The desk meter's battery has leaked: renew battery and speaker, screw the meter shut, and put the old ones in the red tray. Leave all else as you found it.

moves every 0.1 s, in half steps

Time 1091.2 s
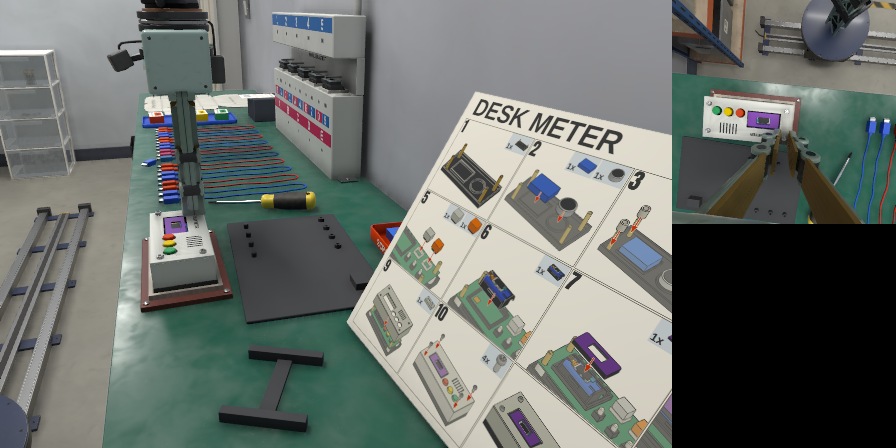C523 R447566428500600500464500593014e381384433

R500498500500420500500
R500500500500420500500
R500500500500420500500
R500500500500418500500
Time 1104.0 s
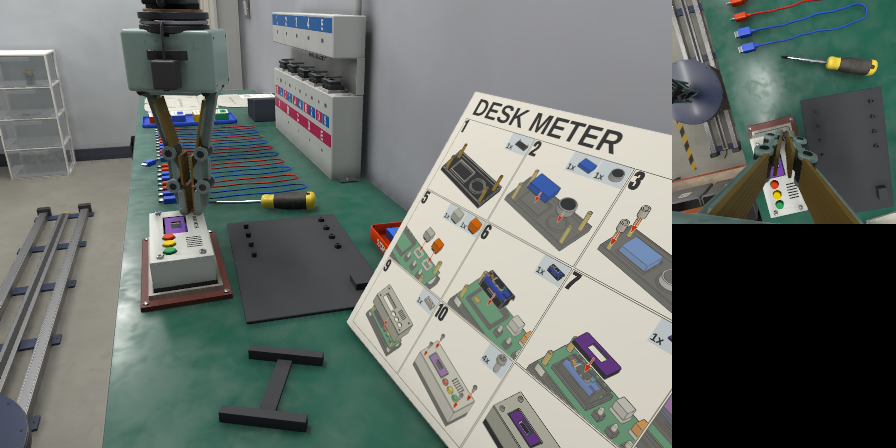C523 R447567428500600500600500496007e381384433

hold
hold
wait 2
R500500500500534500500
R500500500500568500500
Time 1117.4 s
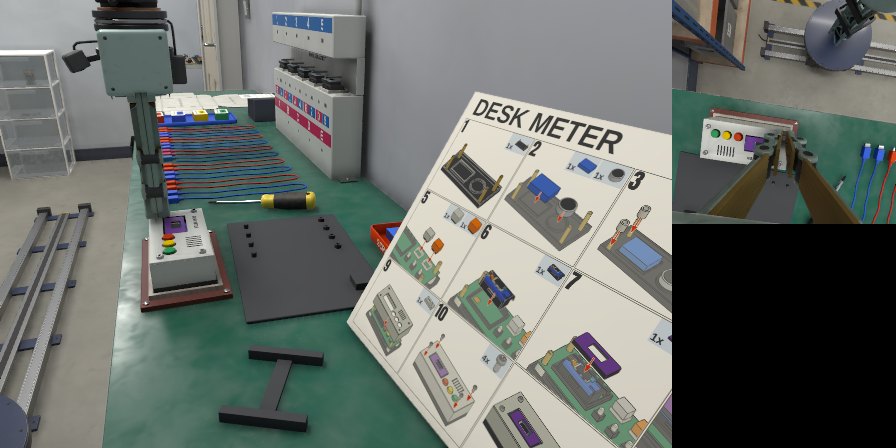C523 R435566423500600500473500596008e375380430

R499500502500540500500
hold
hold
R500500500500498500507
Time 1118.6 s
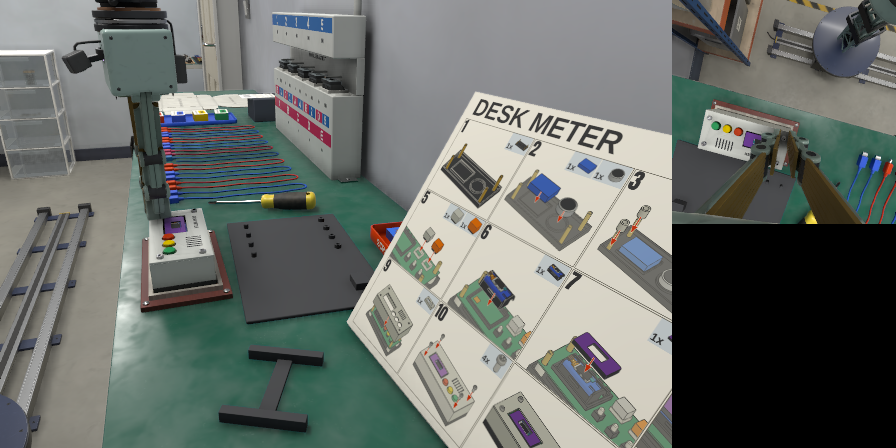C523 R435566424500600500449500586015e375380430

R500500500500418500500
R500500500500420500500
R500500500500420500500
R500500500500420500500
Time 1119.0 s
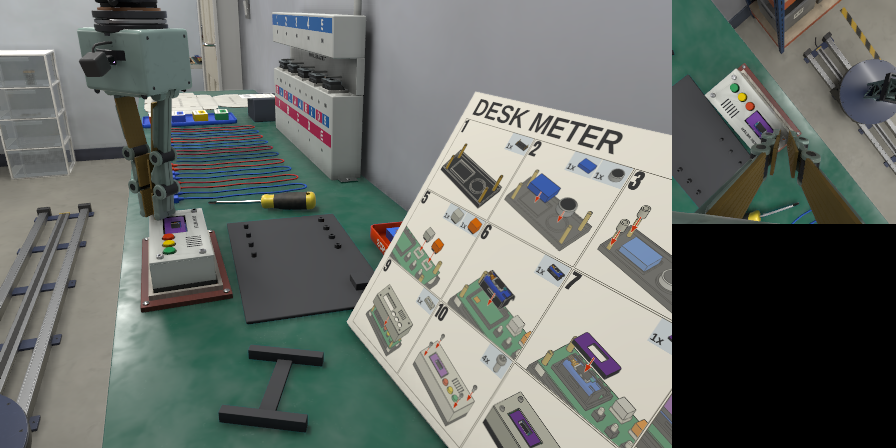C523 R435566424500600500408500539015e375380430

R500500500500420500500
R500500500500420500500
R500500500500420500500
R500500500500420500500
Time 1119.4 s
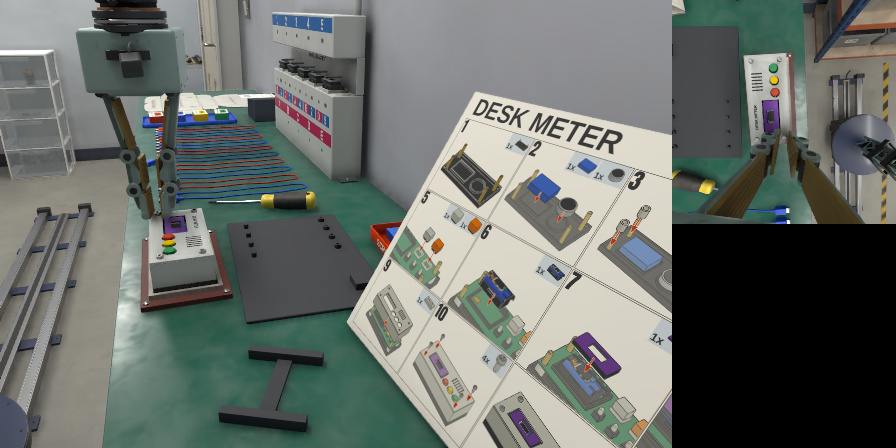C523 R435566424500600500402500479015e375380430

R500500500500420500500
R500500500500420500500
R500500500500420500500
R500500500500420500500
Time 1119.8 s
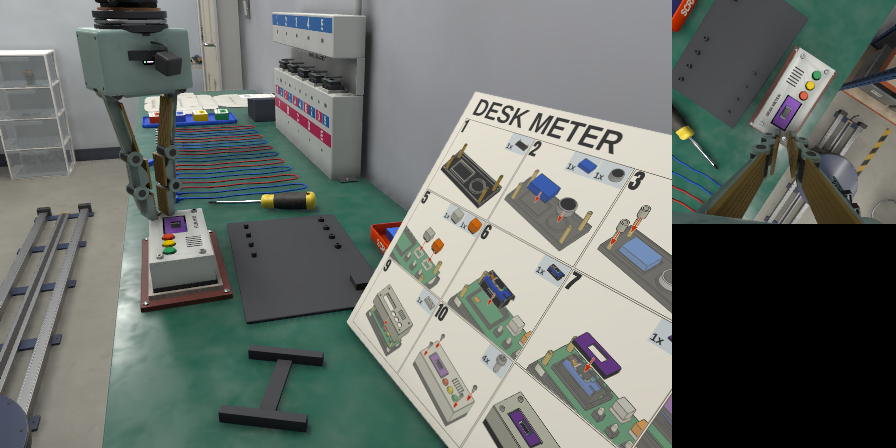C523 R435566424500600500433500426015e375380430

R500500500500420500500
R500500500498420499500
R500500500498420499500
R500500500500420500500
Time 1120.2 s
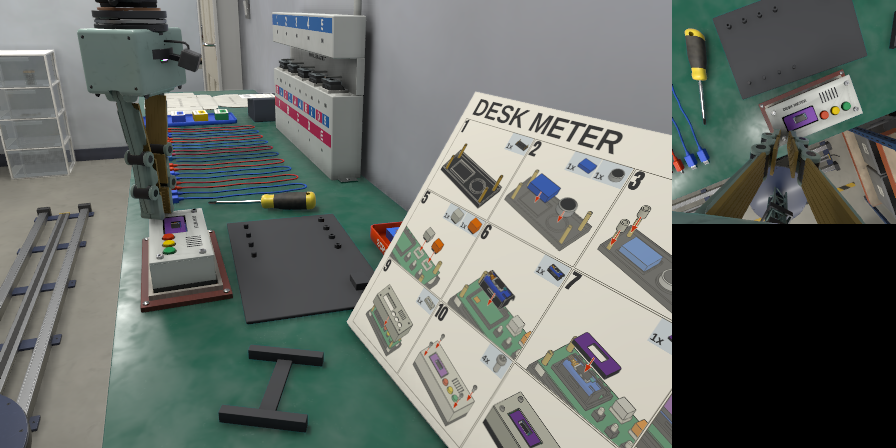C523 R435566424500600500488500401015e375380430

R500500500500420500500
R500500500500420500500
R500498500500420500500
R500500500500420500500
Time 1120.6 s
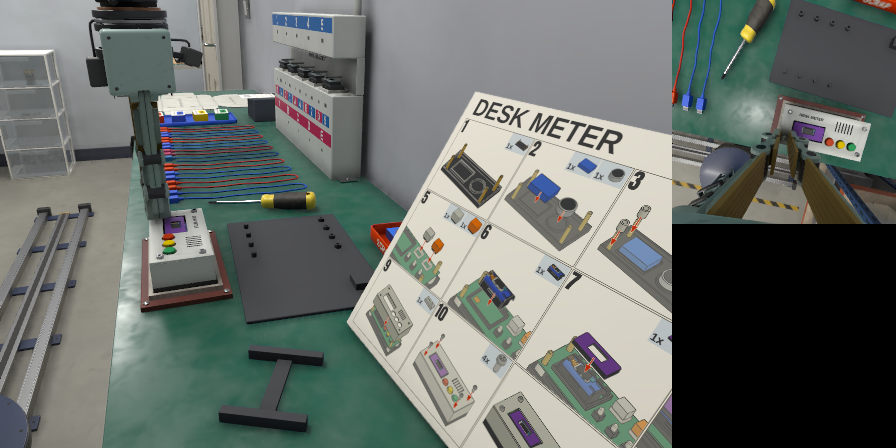C523 R435566424500600500548500412015e375380430

R500500500500418500500
R500500500500418500500
R500500500500420500500
R500500500498420499500
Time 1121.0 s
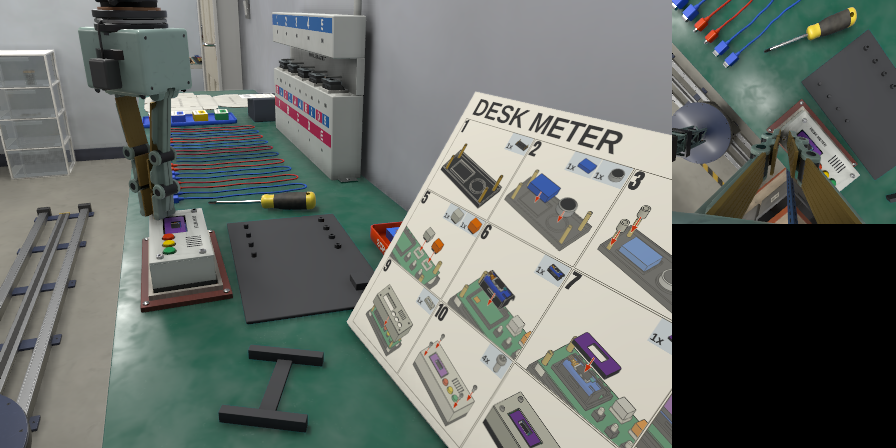C523 R435566424500600500590500457015e375380430

R500500500498420499500
R500500500500420500500
R500500500500420500500
R500500500500420500500
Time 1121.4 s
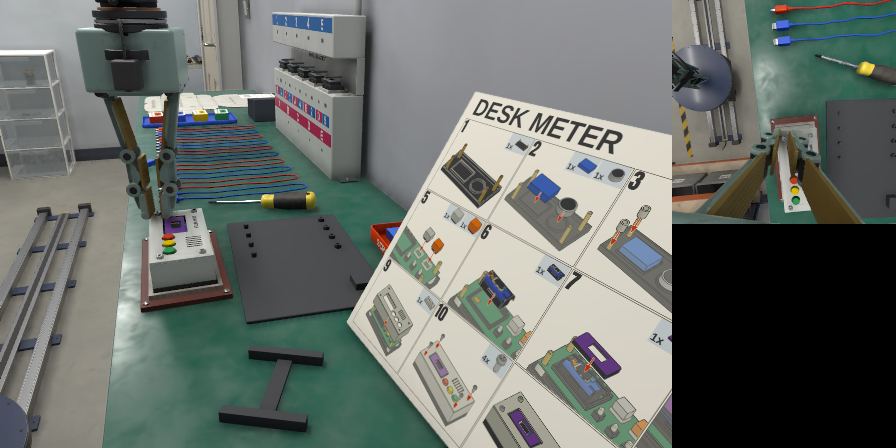C523 R435566424500600500598500517015e375380430

R500500500500420500500
R500500500500420500500
R500500500500420500500
R500500500500420500500
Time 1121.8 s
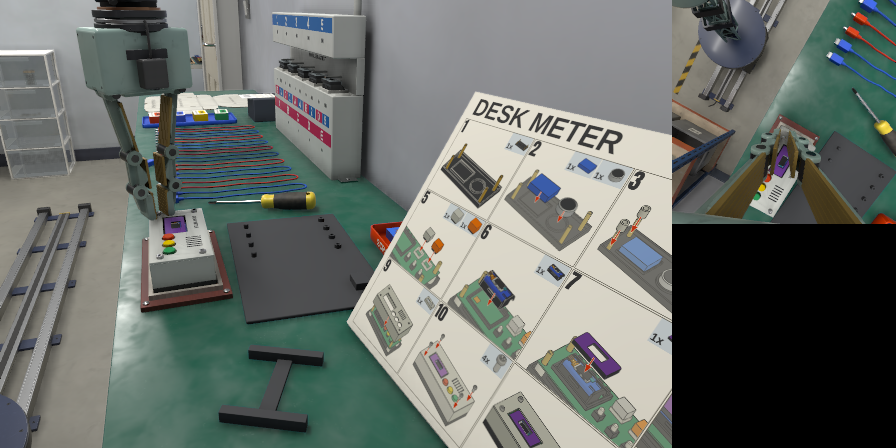C523 R435566424500600500570500571015e375380430

R500500500500420500500
R500500500500424500500
R500500500500452500500
R500500500500484500500
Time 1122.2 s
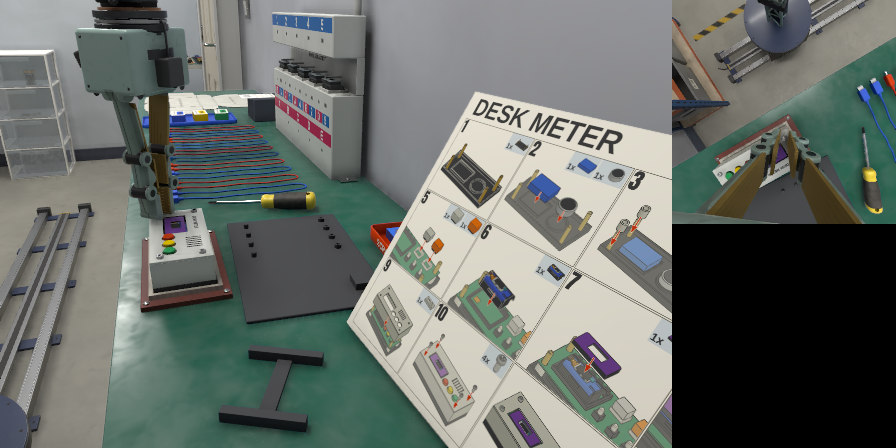C523 R435566424500600500532500595015e375380430

R500500500500498500500
R500500500500500500492
hold
hold
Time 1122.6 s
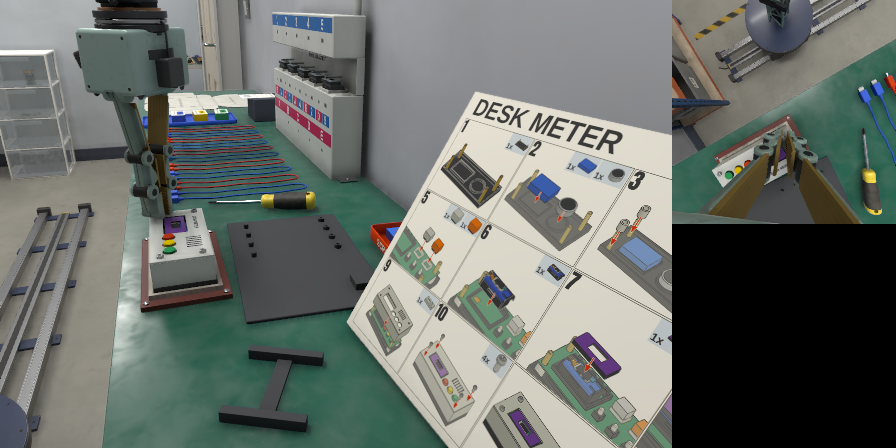C523 R435566423500600500532500595008e375380430

hold
R500500500500504500500
R500500500500532500500
R500500500500564500500
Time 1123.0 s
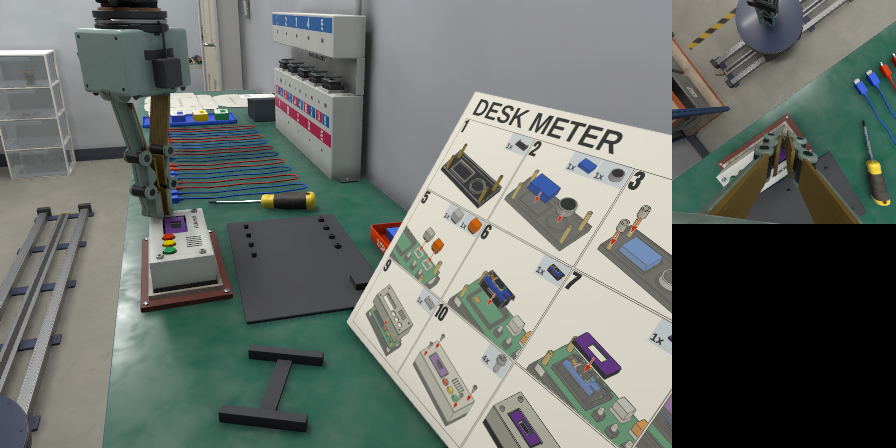C523 R435566424500600500541500591008e375380430

R500500500500578500500
R500500500500580500500
R500500500500580500500
R500500500500580500500
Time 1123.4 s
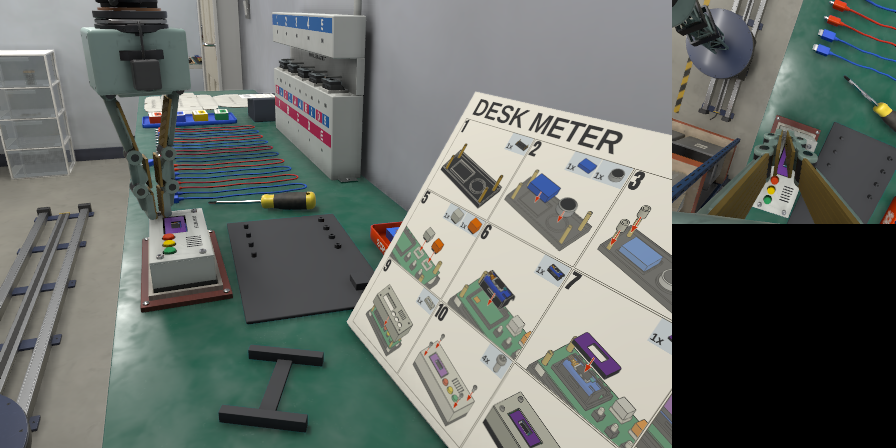C523 R435566424500600500590500544008e375380430

R500500500500580500500
R500500500500580500500
R500500500500580500500
R500500500500580500500
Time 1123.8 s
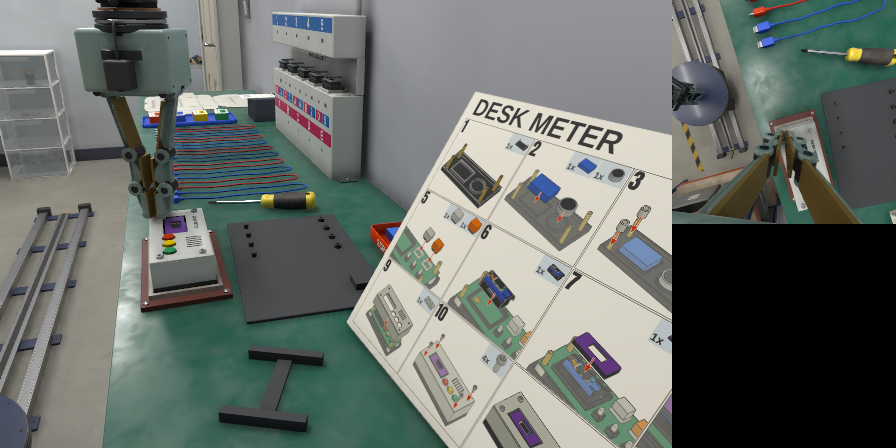C523 R435566424500600500599500484008e375380430

R500500500500582500500
R500500500500582500500
R500500500500580500500
R500500500500580500500
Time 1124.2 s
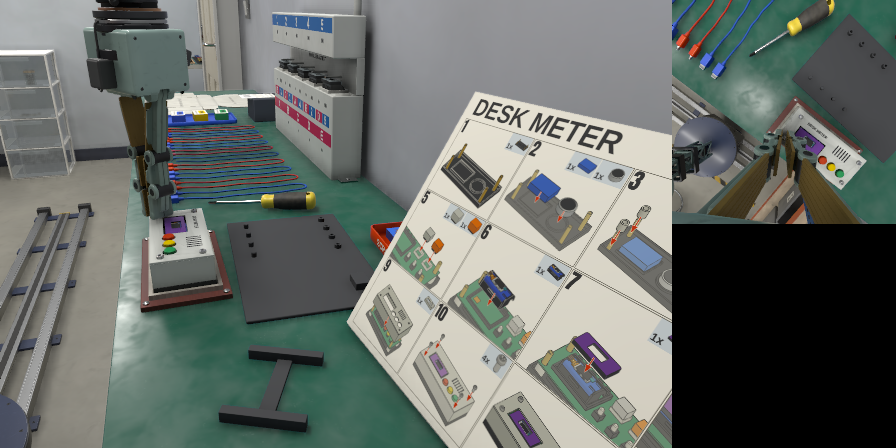C523 R435566424500600500571500429008e375380430

R500500500500580500500
R500500500500580500500
R500500500500580500500
R500500500500580500500
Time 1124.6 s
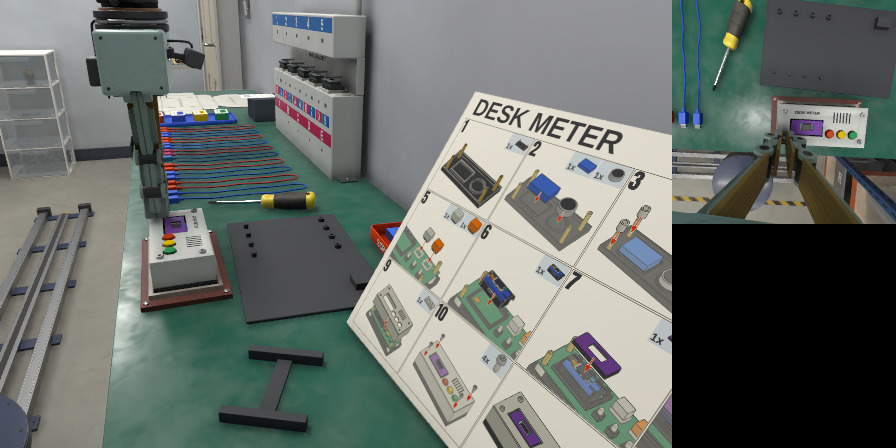C523 R435566424500600500517500401008e375380431

R500500500500580500500
R500500500500580500500
R500500500500580500500
R500500500500580500500
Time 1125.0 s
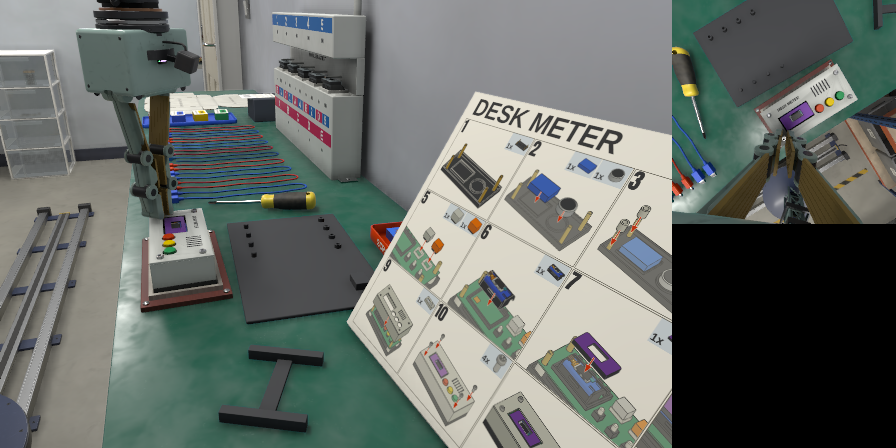C523 R435566424500600500456500410008e375380431

R500500500500580500500
R500500500500580500500
R500500500500580500500
R500500500501580498500
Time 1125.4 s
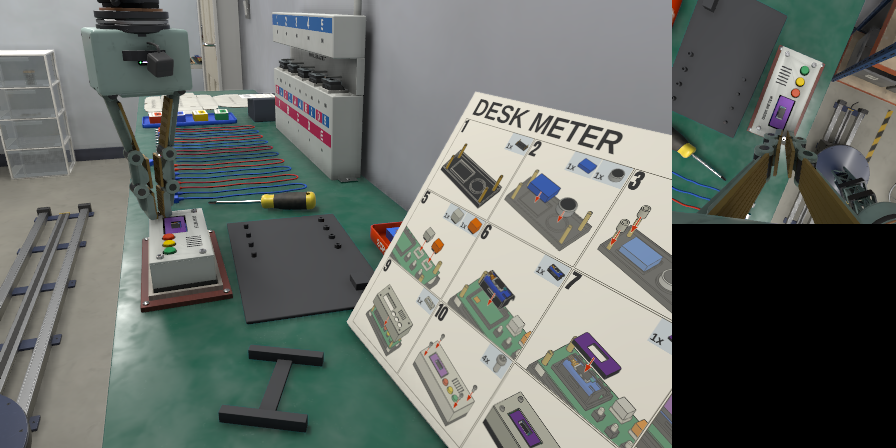C523 R435566424500600500412500452008e376380430

R500500500501580498500
R500500500500580500500
R500500500500580500500
R500500500500580500500
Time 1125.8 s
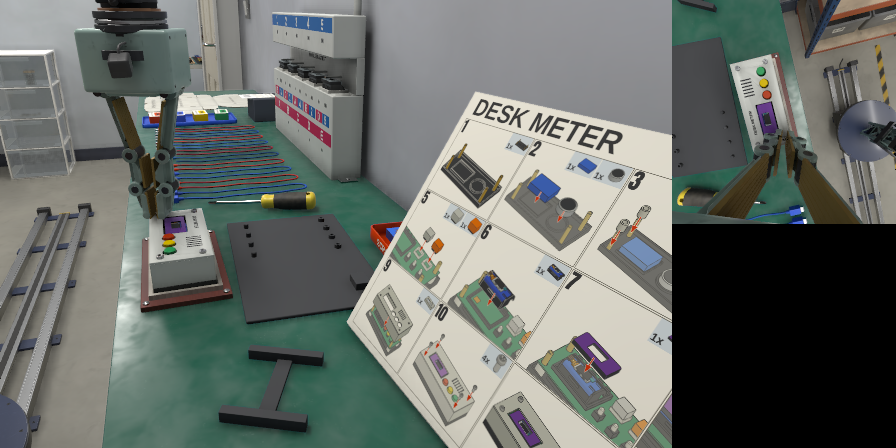C523 R435566424500600500401500512008e375380430

R500500500500580500500
R500500500500580500500
R500500500500580500500
R500500500500580500500
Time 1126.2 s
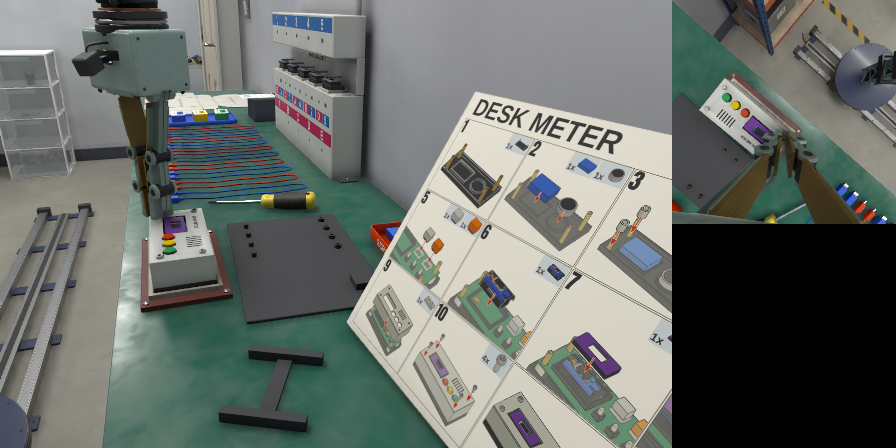C523 R435566424500600500426500567008e375380430

R500500500500580500500
R500500500500580500500
R500500500500580500500
R500500500500572500500
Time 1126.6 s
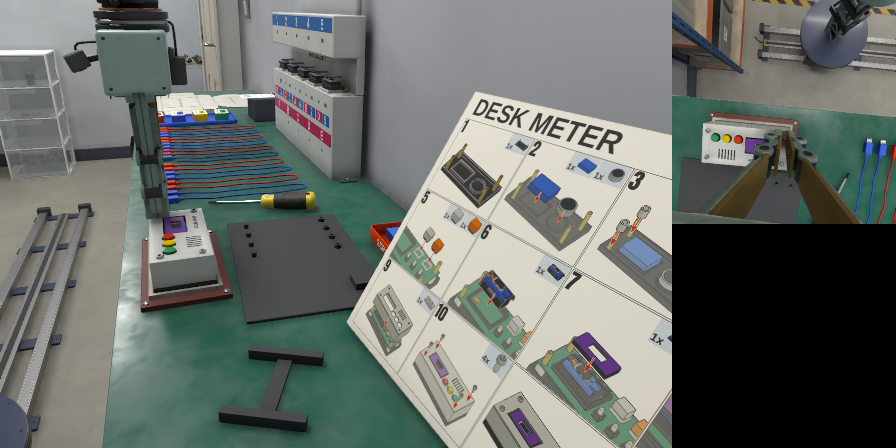C523 R435566424500600500478500598008e375380430

R500500500501544498500
hold
R500500500500500500500
hold
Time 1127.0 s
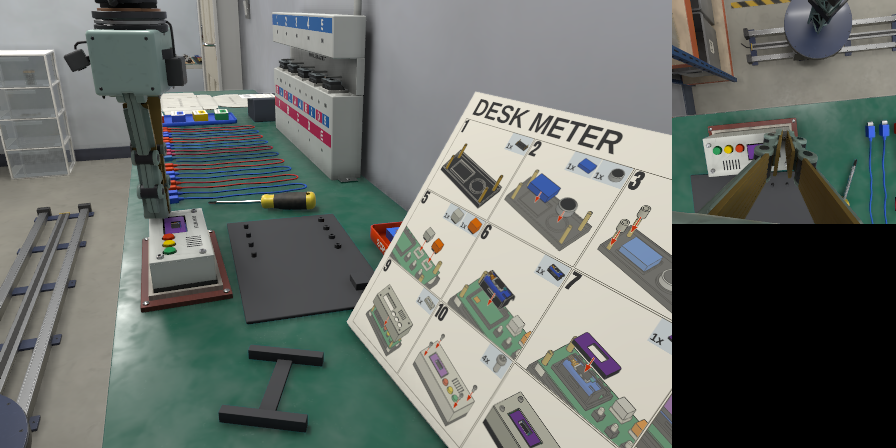C523 R435566423500600500490500600008e375380430

R500500500500500500507
R500500500500500500500
hold
hold
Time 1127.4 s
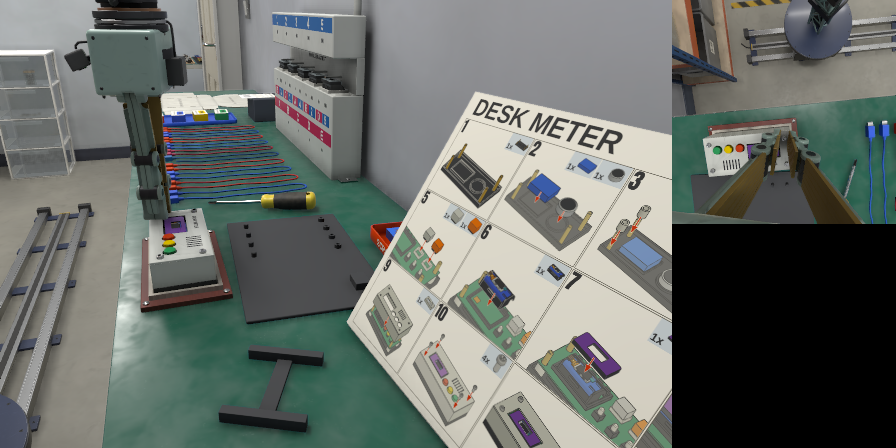C523 R435566423500600500490500600015e375380430

R500500500500492500500
R500500500500462500500
R500500500500432500500
R499498502500420500500
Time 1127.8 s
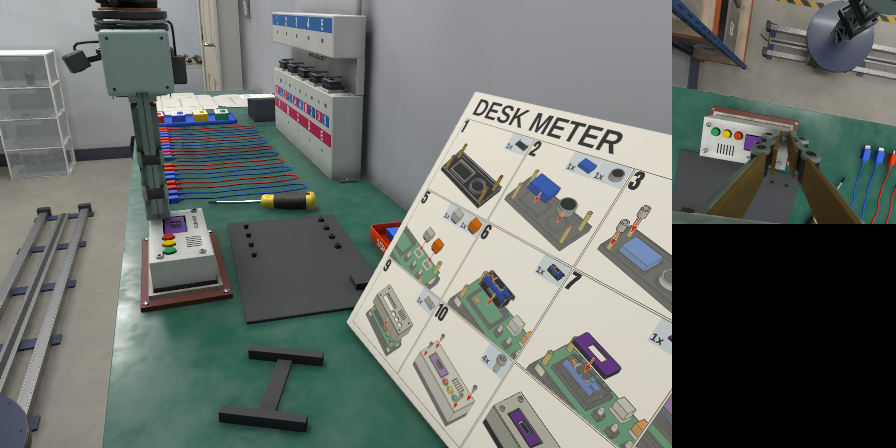C523 R435566424500600500456500590015e375380430

R500498500500420500500
R500500500500420500500
R500500500500420500500
R500500500500420500500
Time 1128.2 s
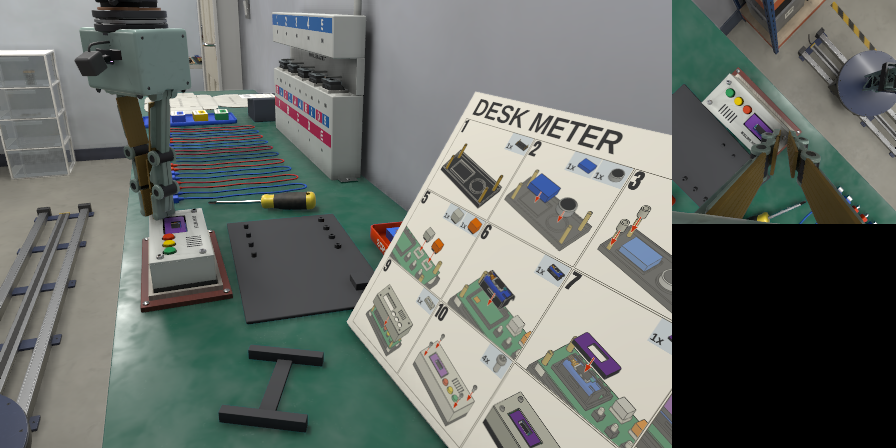C523 R435566424500600500412500548015e375380430

R500500500500420500500
R500502500500420500500
R500500500500420500500
R500500500500420500500
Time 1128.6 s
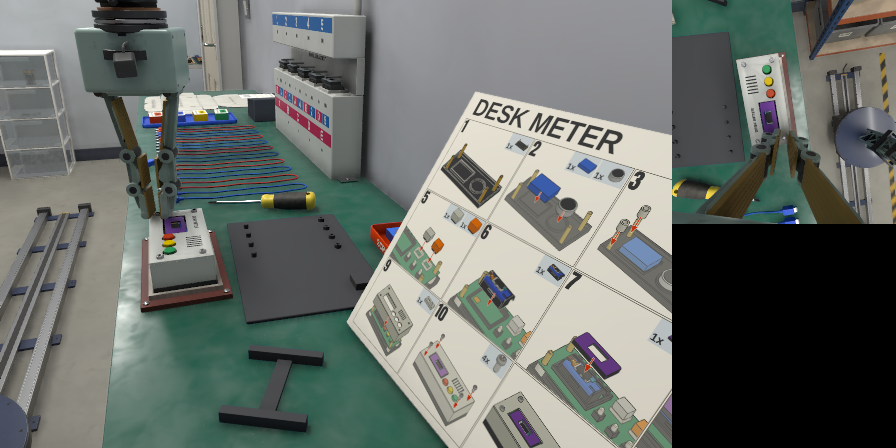C523 R435566424500600500401500488015e375380430

R500500500500420500500
R500500500500420500500
R500500500500420500500
R500500500500420500500
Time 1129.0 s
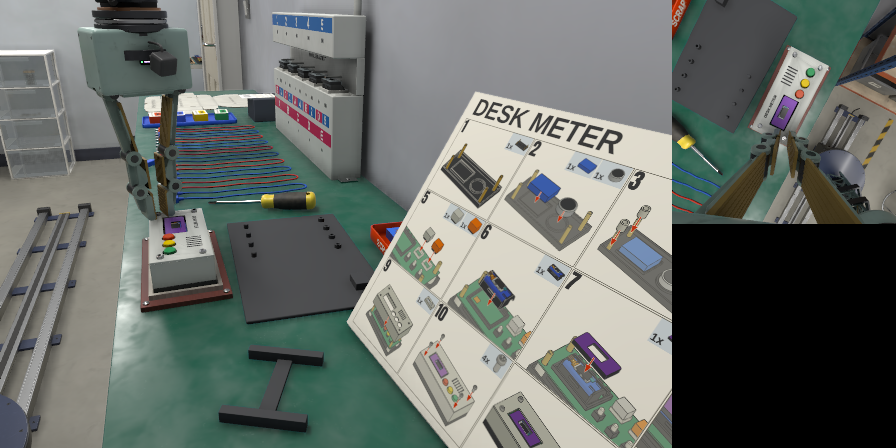C523 R435566424500600500426500433015e375380430

R500500500500420500500
R500500500500420500500
R500500500498418499500
R500500500498420499500
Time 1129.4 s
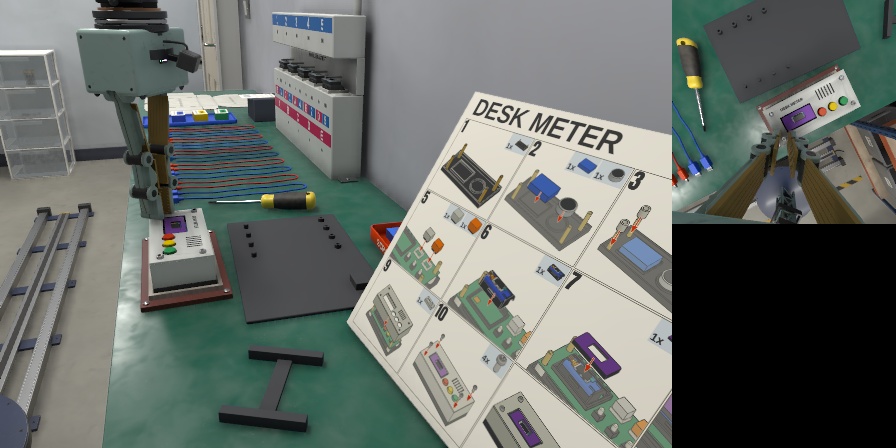C523 R435566424500600500479500402015e375380430

R500500500500420500500
R500500500500420500500
R500500500500420500500
R500500500500420500500
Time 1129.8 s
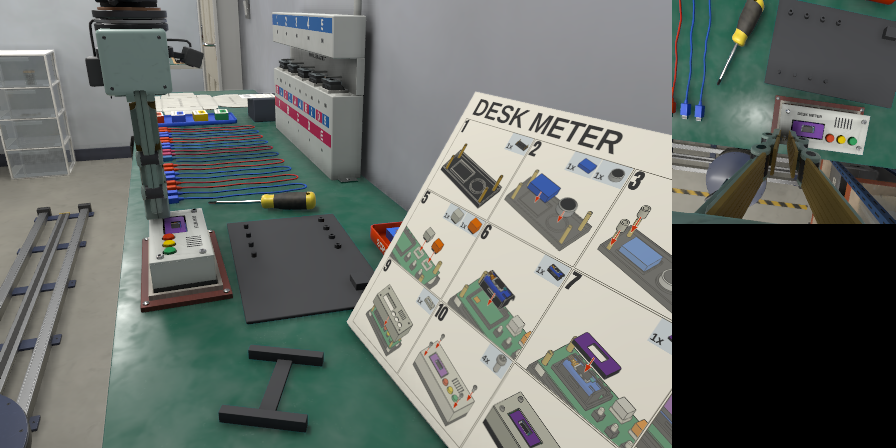C523 R435566424500600500540500408015e375380430

R500500500500420500500
R500500500500420500500
R500500500500420500500
R500500500500420500500
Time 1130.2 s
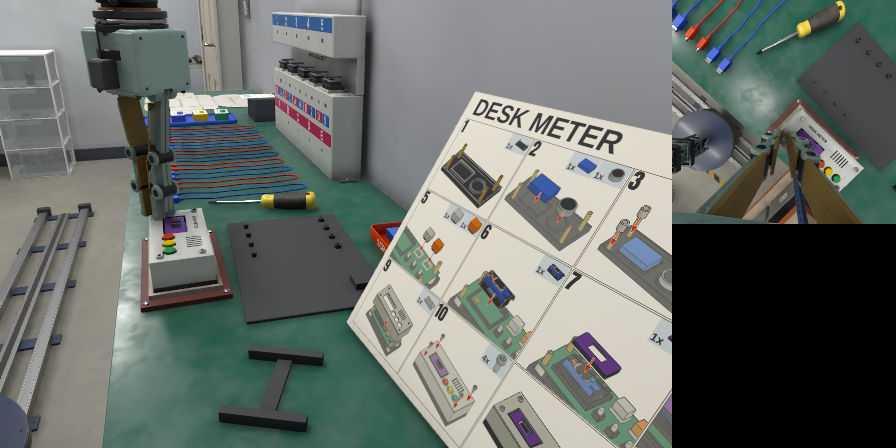C523 R435566424500600500586500448015e375380430

R500500500500420500500
R500500500498420499500
R500502500498420499500
R500500500500420500500
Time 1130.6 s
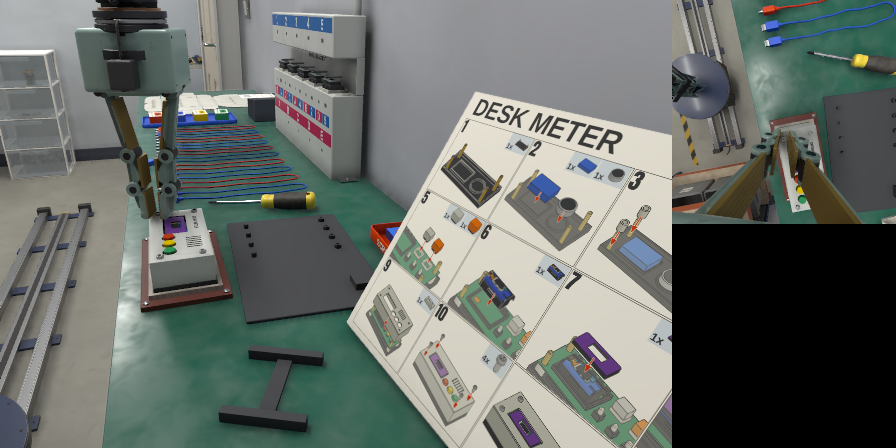C523 R435566424500600500600500508015e375380431

R500500500500420500500
R500500500500420500500
R500500500500420500500
R500500500500420500500
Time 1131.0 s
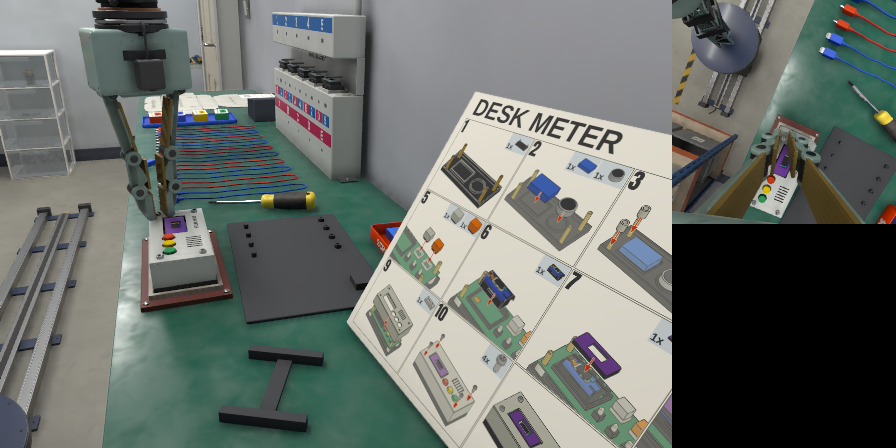C523 R435566424500600500577500564015e375380430

R500500500500420500500
R500500500500420500500
R500500500500432500500
R500500500500464500500
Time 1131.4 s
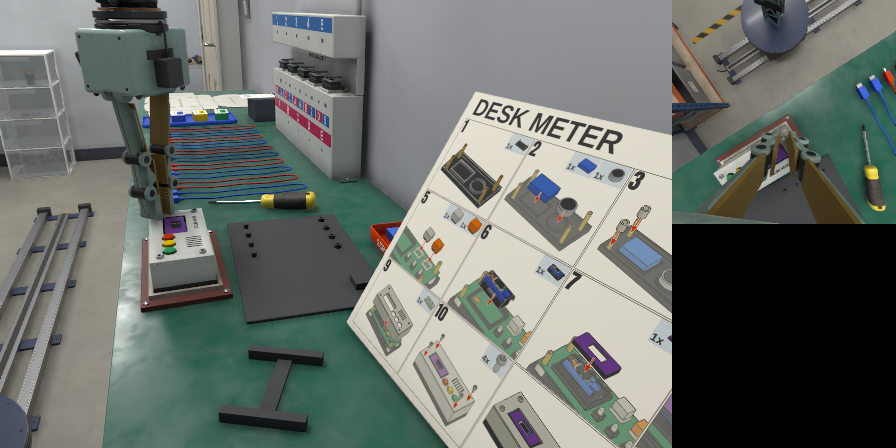C523 R435566424500600500533500594015e375380430

R500500500
hold
R500500500500500500493
R500500500500500500500
hold
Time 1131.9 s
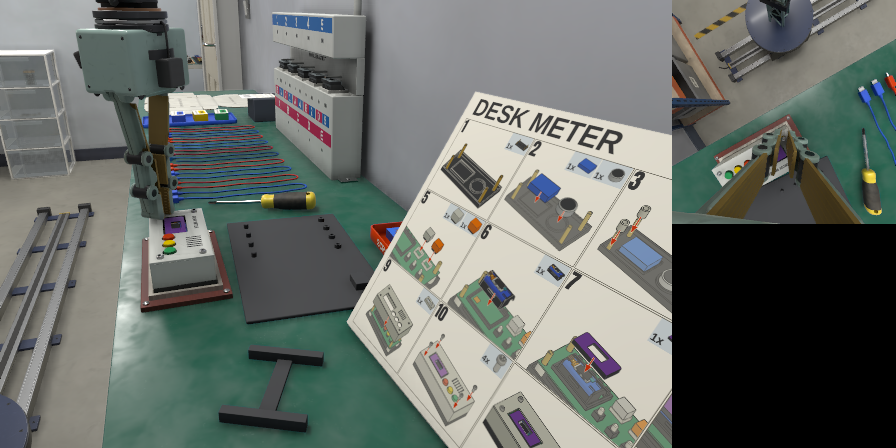C523 R435566424500600500532500595008e375380430

hold
R500500500500514500500
R500500500500546500497
R500500500500570500500
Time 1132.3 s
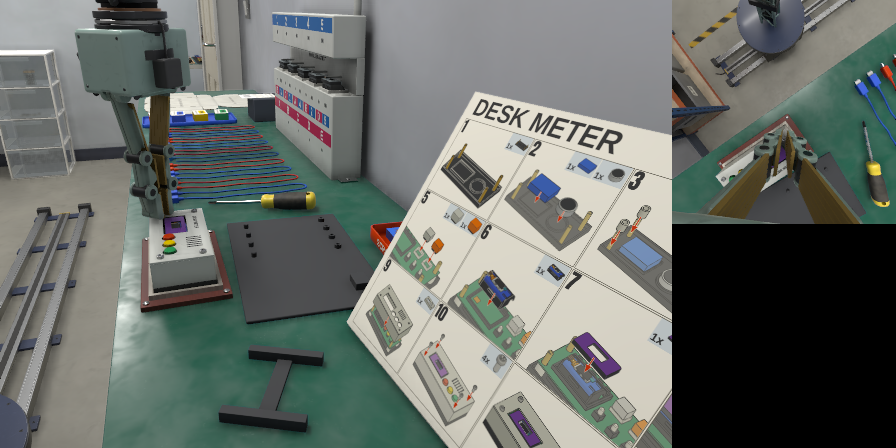C523 R435566424500600500546500589007e375380430

R500500500500580500500
R500500500500580500500
R499500502500580500500
R499500502500580500500
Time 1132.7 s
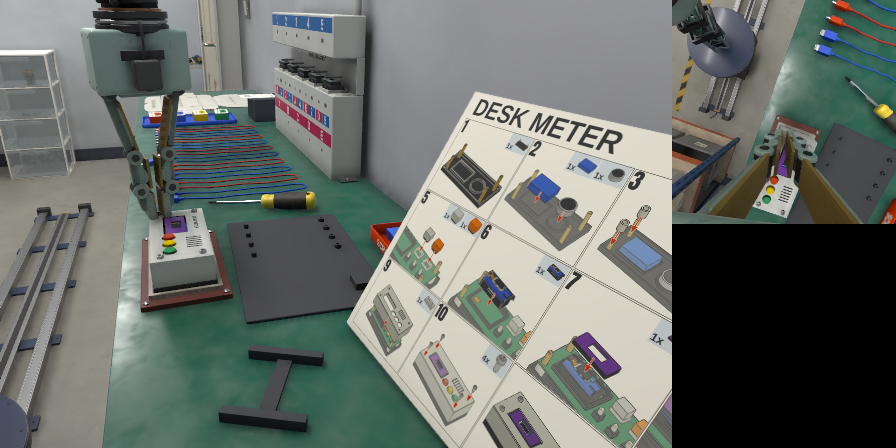C523 R435566424500600500589500546007e375380431

R500500500500580500500
R500500500500580500500
R500500500500580500500
R500500500500580500500
